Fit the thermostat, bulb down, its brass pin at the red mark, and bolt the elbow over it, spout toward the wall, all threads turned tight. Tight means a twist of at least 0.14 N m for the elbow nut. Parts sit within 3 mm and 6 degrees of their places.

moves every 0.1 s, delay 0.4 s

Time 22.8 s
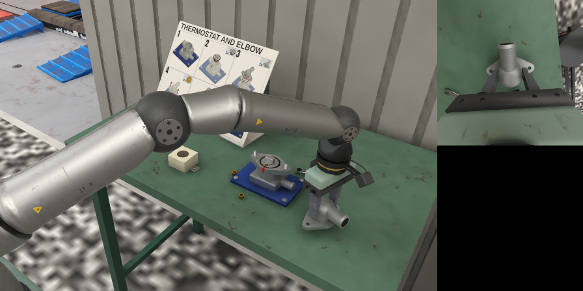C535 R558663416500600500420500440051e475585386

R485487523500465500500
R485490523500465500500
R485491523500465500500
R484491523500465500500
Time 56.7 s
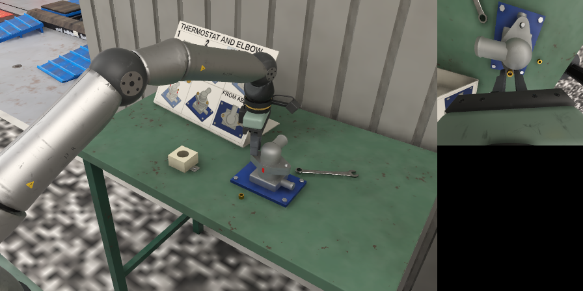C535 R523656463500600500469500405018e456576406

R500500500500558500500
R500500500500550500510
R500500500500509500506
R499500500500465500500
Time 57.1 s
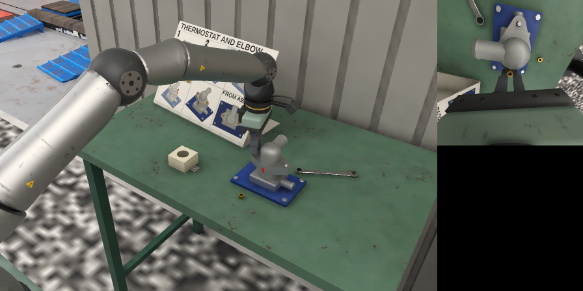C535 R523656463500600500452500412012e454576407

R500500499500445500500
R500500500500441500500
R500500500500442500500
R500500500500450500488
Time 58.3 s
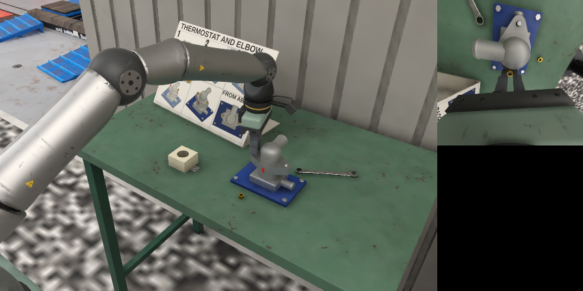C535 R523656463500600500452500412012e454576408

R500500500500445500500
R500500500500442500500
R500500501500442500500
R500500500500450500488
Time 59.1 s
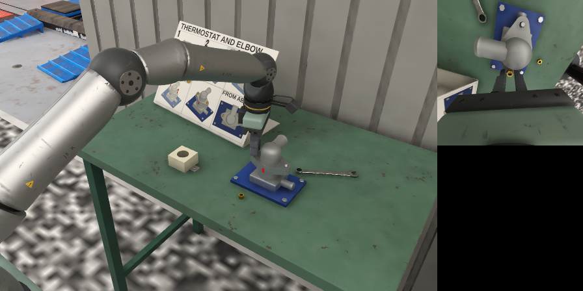C535 R523656462500600500469500405018e455576406

R500500500500558500500e496501505
R500500500500554500500
R500500499500534500500
R500500499500512500500
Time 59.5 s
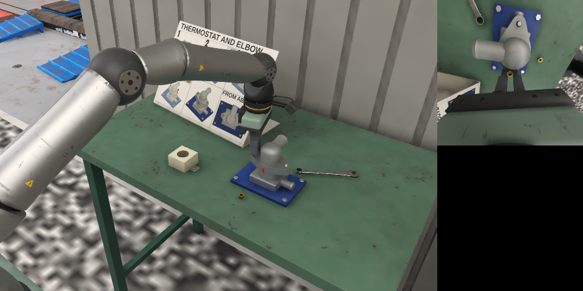C535 R523656463500600500452500412012e454576408

hold
hold
R499500499500474500510
R499500499500450500506
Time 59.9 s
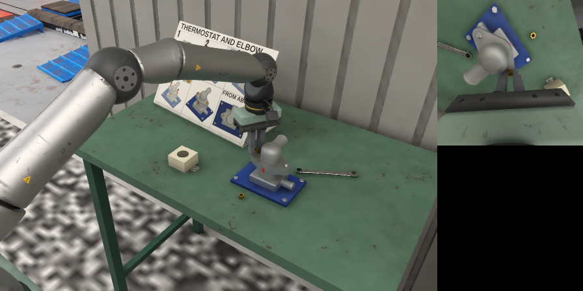C535 R523656463500600500406500467012e452577410

R500499500500442500500
R500500500500441500500
R500500500500442500500
R500500500500450500489
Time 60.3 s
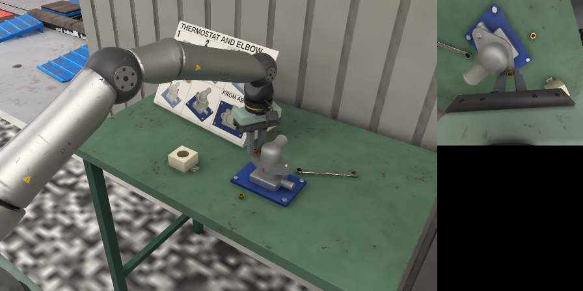C535 R523656463500600500407500464018e453576409

R501500500500491500500
R500500500500535500500
R500500500500555500500
R500500500500559500500
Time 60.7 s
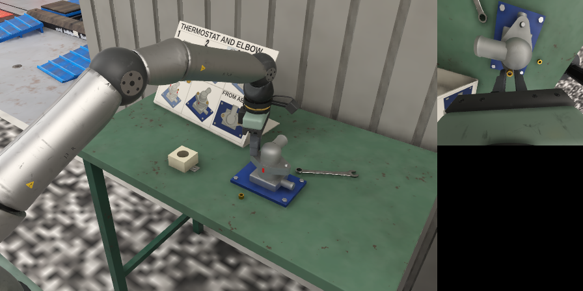C535 R523656462500600500480500402018e456575406

R500500499500559500500
R500500499500550500510
R500500499500508500506
R500500500500464500500
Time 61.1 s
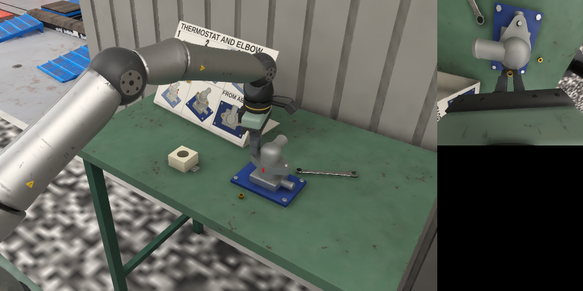C535 R523656463500600500453500412012e455575407

R500500500500445500500
R500499500500442500500
R500499500500442500500
R500500500500450500488
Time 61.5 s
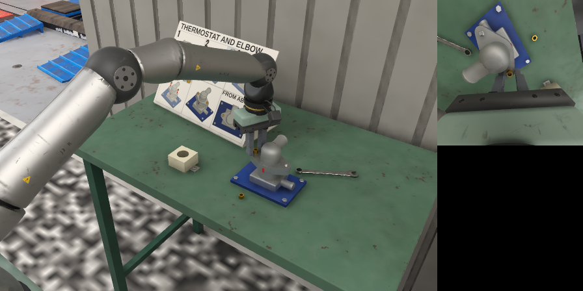C535 R523656462500600500413500451018e453576409

R500501500500491500500
R500501500500536500500
R500501500500555500500
R500500500500558500500
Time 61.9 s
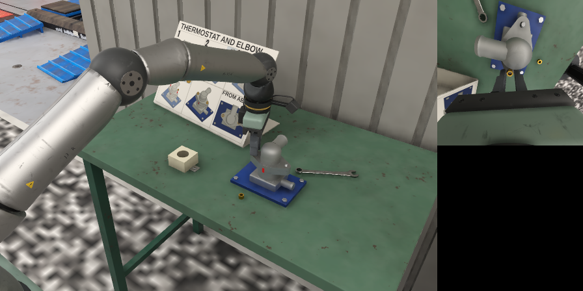C535 R523656463500600500481500402018e456575406

R500500500500559500500
R500500499500550500510
R500500499500508500506
R500500500500464500500
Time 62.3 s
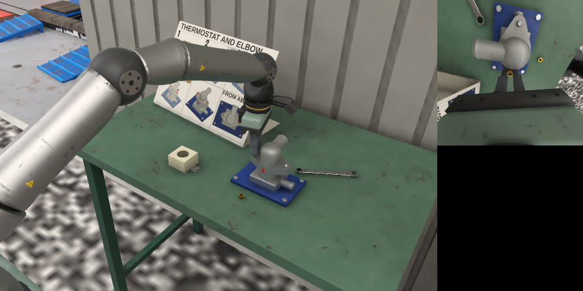C535 R523656463500600500453500412012e455576407

R500500500500445500500
R500500500500442500500
R500500500500442500500
R500500500500450500489
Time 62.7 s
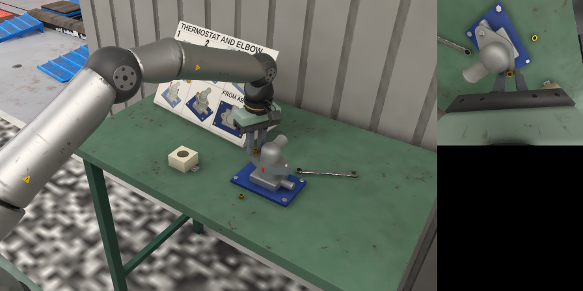C535 R523656462500600500413500451018e452576410

R500500500500491500500
R500500500500536500500
R500500500500555500500
R500500500500558500500
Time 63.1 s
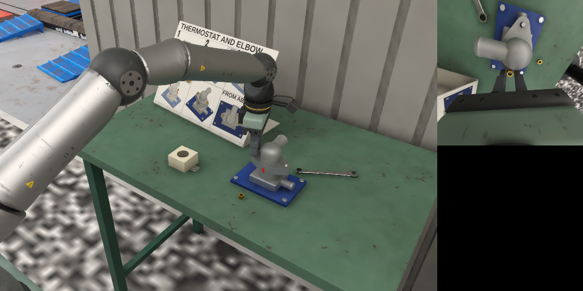C535 R523656463500600500481500402018e456575406

R500500500500558500500
R500500500500550500510
R500500499500509500506
R500500500500464500500
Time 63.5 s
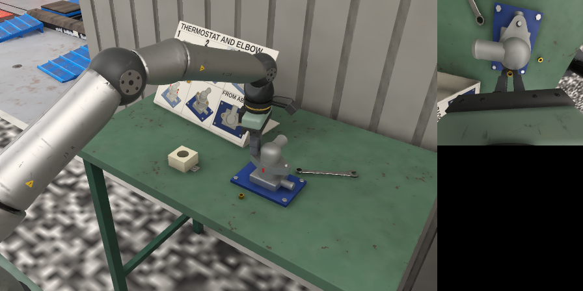C535 R523656463500600500453500412012e454576407

R500499500500445500500
R500499500500442500500
R500500500500442500500
R500500500500450500488
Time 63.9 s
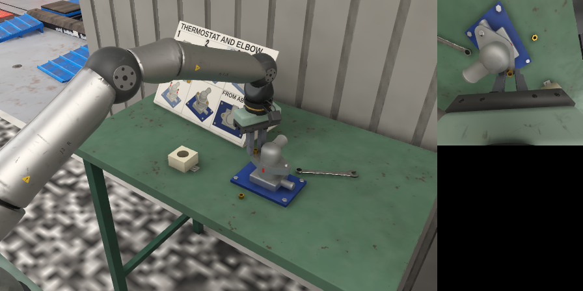C535 R523656463500600500410500457020e452576410

R500500500500491500500
R500500500500535500500
R500500500500555500500
R500500500500559500500
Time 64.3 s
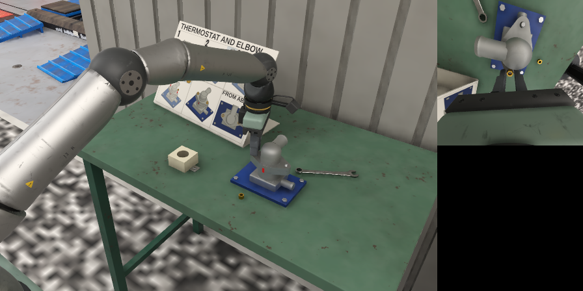C535 R523656462500600500480500402018e455576406

R500500500500558500500
R500500500500554500500
R500500500500533500500
R499500500500511500500
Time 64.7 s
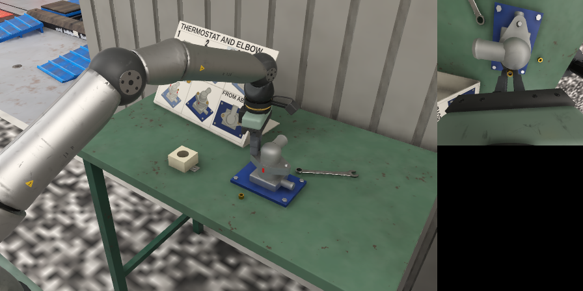C535 R523656463500600500453500412012e454576408

hold
hold
R500500499500475500510
R499500499500450500506
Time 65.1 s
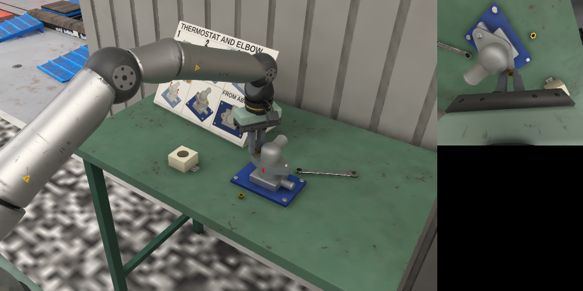C535 R523656463500600500406500466012e452577411

R500499500500442500500
R500499501500442500500
R500500500500442500500
R500500499500450500489e509499490
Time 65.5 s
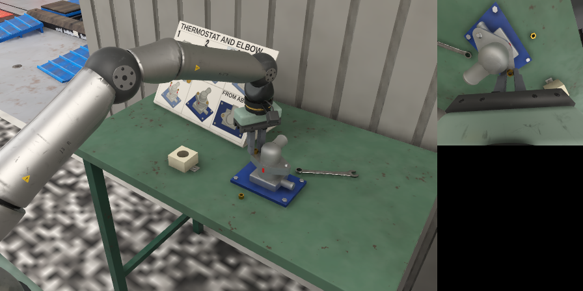C535 R523656463500600500411500454022e452577410

R500500500500492500500
R500500500500536500500
R500500500500555500500
R500500500500558500500
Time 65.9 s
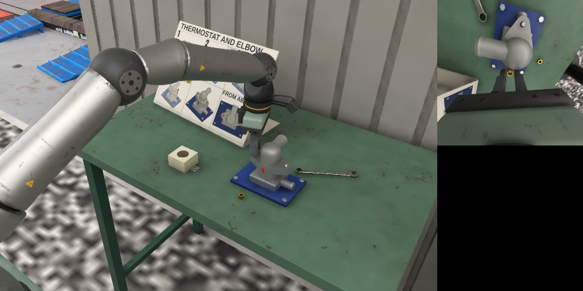C535 R523656463500600500480500402018e455576406

R500500500500558500500
R500500499500550500510
R500500499499509500506
R500500500500465500500
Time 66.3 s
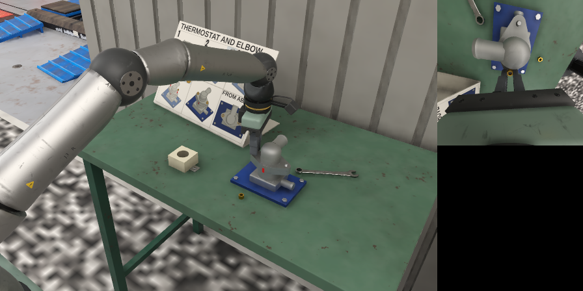C535 R523656463500600500452500412012e455576407

R500500500500445500500
R500500499500441500500
R500500501500441500500
R501500500500450500488
